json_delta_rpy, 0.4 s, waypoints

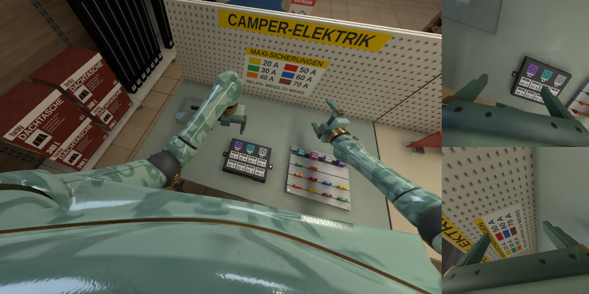R 600 -344 144, 95 20 -23, -24 3 -97, 110. L 443 51 164, 0 0 -100, 0 -100 0, 110. Base. Camera 82 10 686, 47 8 -88, 17 -99 0

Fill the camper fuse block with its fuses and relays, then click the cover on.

{"right": {"position": {"x": -29.0, "y": -7.7, "z": -50.5}, "rotation": {"roll": 2.5, "pitch": 29.3, "yaw": 5.2}}, "left": {"position": {"x": 0.1, "y": 0.2, "z": 0.0}}, "base": {"forward": 0.1, "left": 0.0, "turn_left": 0.0}}
